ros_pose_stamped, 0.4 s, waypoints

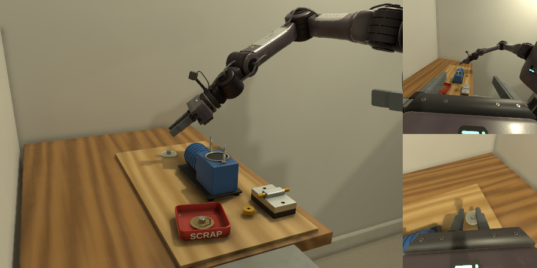R 581 -490 90, 74 -24 -63, -31 -95 0, 26. L 512 171 334, -3 -99 -10, -100 2 7, 110. Base. Camera 963 470 434, -42 -85 -33, -90 44 1
right_pose: {position: {x: 0.5810, y: -0.4905, z: 0.0897}, orientation: {x: 0.893, y: -0.140, z: 0.423, w: 0.066}}
right_gripper: {position: 0.0264}
left_pose: {position: {x: 0.5122, y: 0.1713, z: 0.3343}, orientation: {x: 0.536, y: -0.514, z: 0.448, w: 0.498}}
left_gripper: {position: 0.1100}
base: {forward: 0.0000, left: 0.0000, turn_left: 0.000}

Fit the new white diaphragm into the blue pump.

right_pose: {position: {x: 0.5792, y: -0.4993, z: 0.0713}, orientation: {x: 0.893, y: -0.140, z: 0.423, w: 0.066}}
left_pose: {position: {x: 0.5124, y: 0.1718, z: 0.3341}, orientation: {x: 0.536, y: -0.514, z: 0.448, w: 0.498}}
base: {forward: 0.0001, left: -0.0001, turn_left: 0.000}
